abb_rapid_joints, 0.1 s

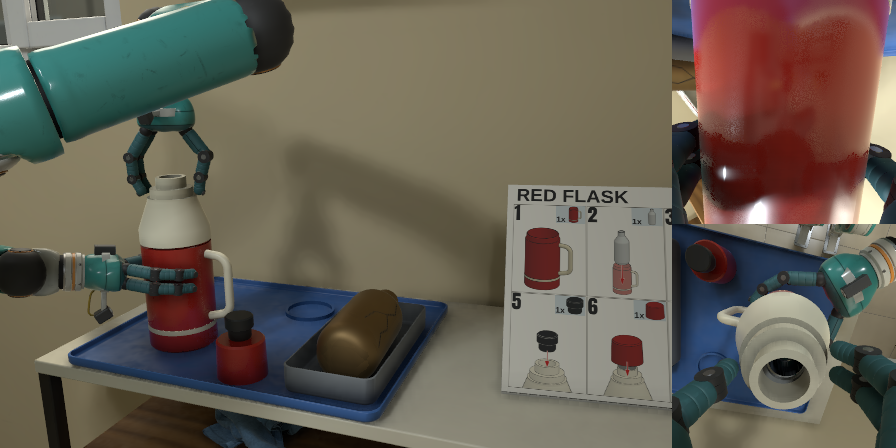R joints 106 63 -76 103 107 -91 -42, 450 -161 267, 0 2 -100, -26 97 2, 75, tips 0 -46 145, 12 45 146, -12 45 146. L joints 60 24 -78 108 -29 -52 -6, 451 -162 126, 72 -68 -14, 69 73 1, 104, tips 0 61 146, 12 -61 147, -12 -60 147. Torso joints 474. Base. Camera -357 -782 431, 90 38 -23, 38 -92 -3
T_ROB_R: MoveAbsJ [106.4,63.3,-76.0,102.5,107.4,-91.5,-42.3], vmax, fine, tool0;
T_ROB_R: g_MoveTo 74.8;
T_ROB_R: Set_thumb [0.0,-46.5,145.2];
T_ROB_R: Set_index [11.5,45.4,146.4];
T_ROB_R: Set_middle [-11.5,45.5,146.4];
T_ROB_L: MoveAbsJ [60.1,24.1,-78.4,108.3,-29.3,-51.6,-5.8], vmax, fine, tool0;
T_ROB_L: g_MoveTo 103.7;
T_ROB_L: Set_thumb [0.0,60.7,145.6];
T_ROB_L: Set_index [11.5,-60.6,146.6];
T_ROB_L: Set_middle [-11.5,-59.6,146.9];
Set_torso [474.2];
Set_base [0.0,0.0,0.0];

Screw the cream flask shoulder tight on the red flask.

T_ROB_R: MoveAbsJ [104.8,62.7,-74.1,102.3,106.2,-92.7,-66.9], vmax, fine, tool0;
T_ROB_R: g_MoveTo 75.2;
T_ROB_R: Set_thumb [0.0,-46.5,145.1];
T_ROB_R: Set_index [11.5,45.2,146.4];
T_ROB_R: Set_middle [-11.5,45.6,146.4];
T_ROB_L: MoveAbsJ [59.8,23.9,-78.6,107.9,-29.5,-51.3,-5.5], vmax, fine, tool0;
T_ROB_L: g_MoveTo 88.8;
T_ROB_L: Set_thumb [0.0,17.4,142.3];
T_ROB_L: Set_index [11.5,-25.5,145.9];
T_ROB_L: Set_middle [-11.5,-23.7,146.0];
Set_torso [475.1];
Set_base [-0.1,-0.1,0.0];
